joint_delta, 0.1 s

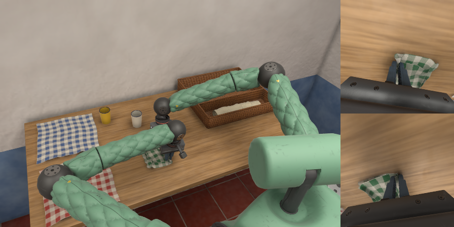R joints 105 26 -117 99 -68 67 72, 749 -13 15, -16 10 -98, -16 -99 -7, 10. L joints 84 31 -91 119 72 -91 79, 651 3 16, 19 4 -98, 16 99 7, 7. Torso joints 537. Base. Camera -130 466 1019, 67 -40 -63, -48 -87 4

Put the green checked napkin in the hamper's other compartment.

R500500499500499499501495 L499500499500500500500499 B500500500
